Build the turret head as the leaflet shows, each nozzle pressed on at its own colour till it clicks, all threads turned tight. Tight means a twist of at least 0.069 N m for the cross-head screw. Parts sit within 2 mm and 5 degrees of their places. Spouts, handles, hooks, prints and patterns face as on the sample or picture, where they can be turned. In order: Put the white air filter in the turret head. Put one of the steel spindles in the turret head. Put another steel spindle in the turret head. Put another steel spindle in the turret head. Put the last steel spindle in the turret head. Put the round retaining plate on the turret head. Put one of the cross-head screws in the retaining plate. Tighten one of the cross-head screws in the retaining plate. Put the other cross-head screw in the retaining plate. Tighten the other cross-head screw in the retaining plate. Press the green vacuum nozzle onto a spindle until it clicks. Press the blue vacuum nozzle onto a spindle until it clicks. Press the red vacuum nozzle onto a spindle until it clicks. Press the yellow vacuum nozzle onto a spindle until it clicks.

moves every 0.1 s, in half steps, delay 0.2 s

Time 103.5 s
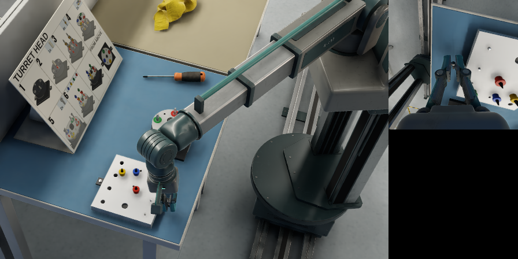C551 R499804435517598494402517495008e508747456

R517492563474410489500
R517490563471412490500
R517490563469412489500
R516492560467414490500
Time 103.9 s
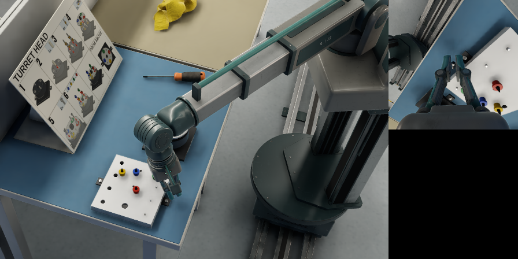C551 R502803445527596492417519448008e506746465

R515498555466416492500
R512506546466420492500
R509514533469432494500
R505518519475448495500
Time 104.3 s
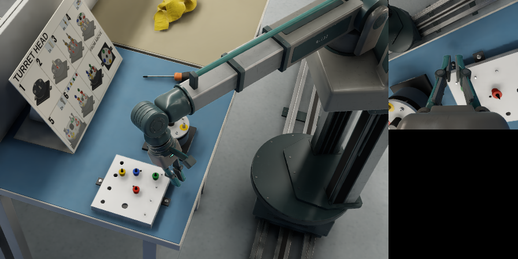C551 R505802454536593489449509414008e504748475

R502514508485468498500
hold
R499504502
hold
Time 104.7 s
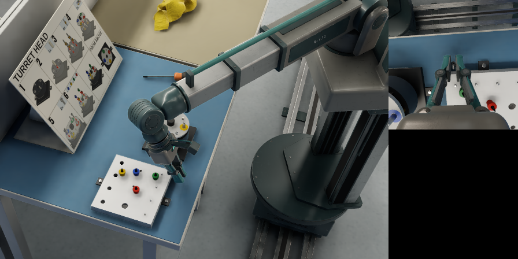C551 R505804456540591488470500405008e503750477

hold
hold
R495506501
R488510505
R484510504500498500500
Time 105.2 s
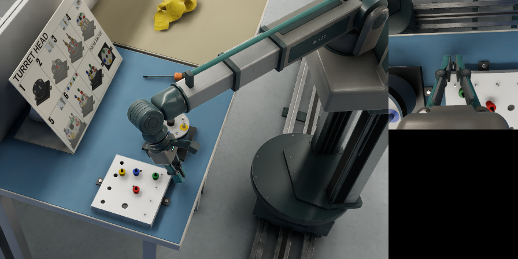C551 R505805456540591488471500404008e502751478

R484506504501498503500
R489500503502498513500
R492496502508500523500
R496492502510500534500
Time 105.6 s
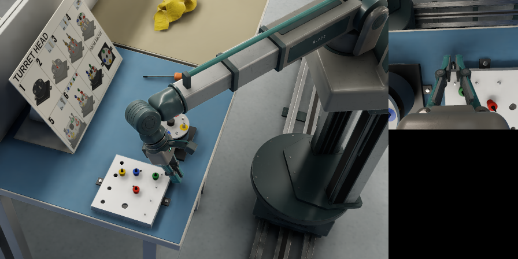C551 R503806457540591488471500404008e501751478

R492492502512500539500
R489494503513500542500
R486496504512500544500
R484500504511502541505
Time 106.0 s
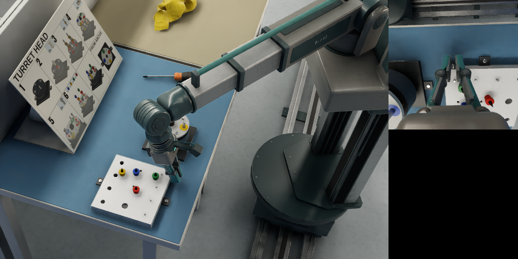C551 R503805457525597493472500404008e510748476

R484502504511500537500
R487502502507500527500
R493500500
hold
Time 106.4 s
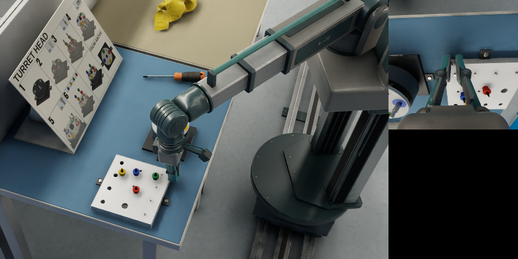C551 R501805458505600499471500404009e518746474

hold
hold
hold
hold
R505494499
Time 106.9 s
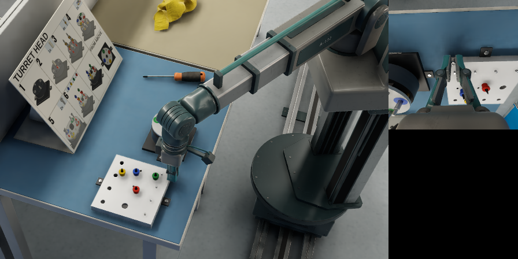C551 R501805458501600500472500404008e520746474

R512484495
R514458496500498500500
R511430497500494500500
R503398506500490500500
R499380522500488500500
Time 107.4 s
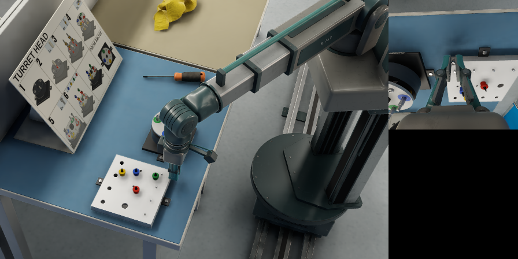C551 R502800457500600500472500404008e521742474

R490390557500484500500
R484414592500484500500
R477448623501484498500
R475474638501484498500
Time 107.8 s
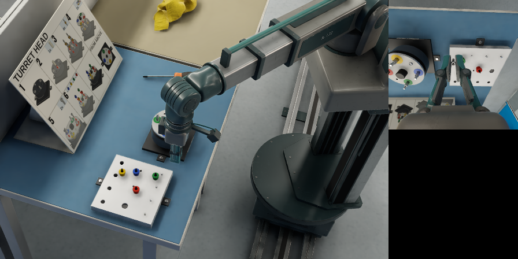C551 R501783464500600500480500402008e521728479

R473490646500484500500
R473500646502486501500
R474512640502486501500
R478526626502486501500
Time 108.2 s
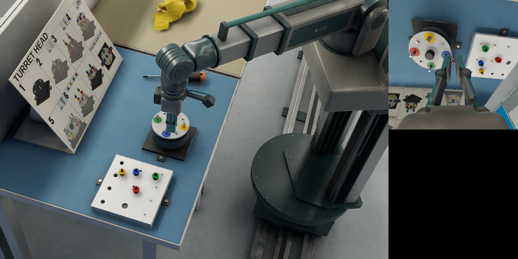C551 R497780486500600499488499401008e519725499

R485540590502488501500
R491546555500490500500
R495536525
hold
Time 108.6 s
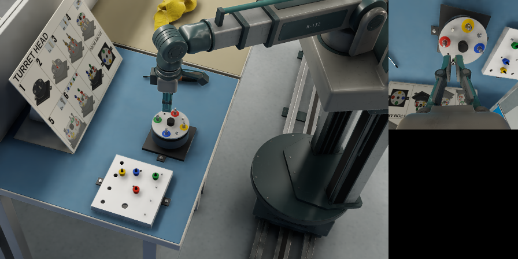C551 R495785502500600500495500400008e517729513

hold
hold
hold
R501502498
R501506498
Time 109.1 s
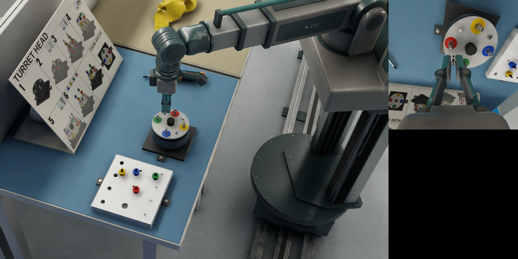C551 R494787503500600500496500400008e517732514

R501512498
R500514500
R500516500
R500516500
R500516500
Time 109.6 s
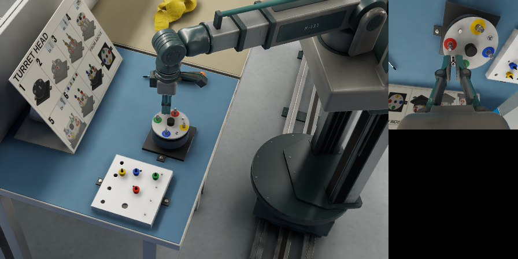C551 R494789503500600500496500400008e517733514

R502516501
R502516501
hold
R500506500
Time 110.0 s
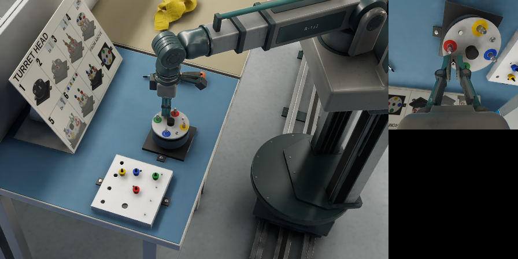C551 R495792503500600500496500400008e517735514

hold
hold
R499502497500546500500
R500502496500594500500
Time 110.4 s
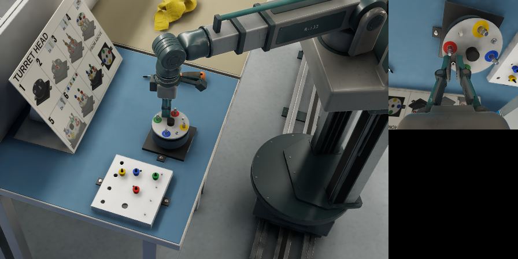C551 R495792503500600500496500400008e517736514

R499502495500632500500
R499502495500648500500
R496502495501654498500
R496502495501656498500
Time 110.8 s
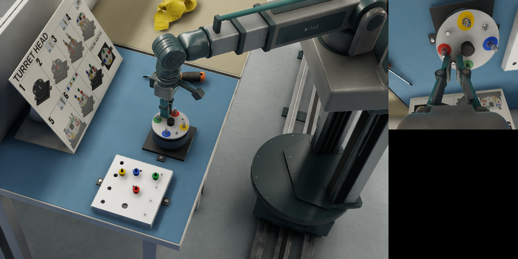C551 R494792502500600500444500417008e517736513

R495502497501658498500
R494502499500658500500
R496502500500658500500
R495502501500658500500
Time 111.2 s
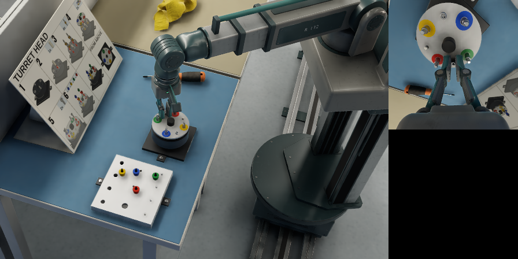C551 R493792502500600500401500486008e516736512

R495502501500658500500
R496502502500658500500
R497502505500658500500
R497502505500656500500
